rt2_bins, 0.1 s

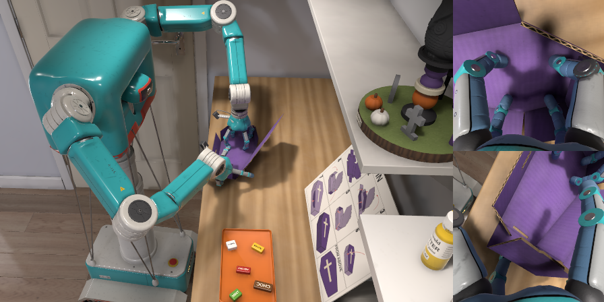R 413 -66 36, 10 66 -75, 99 -14 1, 126, tips 0 -98 105, 78 0 121, 0 98 106, -30 0 124. L 440 119 14, 1 -1 -100, -61 79 -1, 70, tips 0 41 123, 42 0 123, 0 -42 123, -42 0 123. Base. Camera 558 -1050 998, -10 74 -66, 99 14 1

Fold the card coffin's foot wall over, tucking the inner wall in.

0 128 128 128 128 128 128 0 128 128 128 128 128 128 128 128 128 128 128 128 128 128 128 128 128 128 114 128 128 128 129 128 129 128 128 128 128 128 128 128 128 128
